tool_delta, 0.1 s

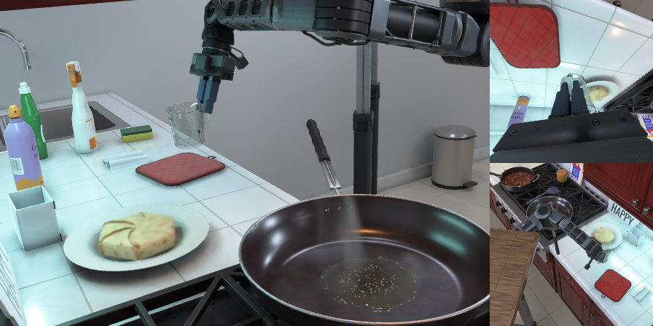R -113 287 1209, -26 91 -33, 81 2 -59, 9. Camera 471, -2 34 94, 100 6 0

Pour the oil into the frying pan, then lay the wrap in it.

R533454496502495506492
